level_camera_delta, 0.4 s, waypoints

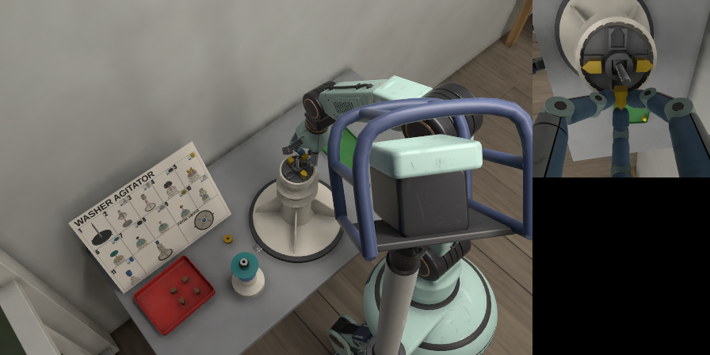R 59 1132 760, -12 99 9, -15 -11 98, 11, tips 0 -15 146, 12 7 146, -10 5 144. Base. Camera 1463, -4 85 52, 100 5 0

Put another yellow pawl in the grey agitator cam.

R501509500504501504489t500507497i494493496m503498499
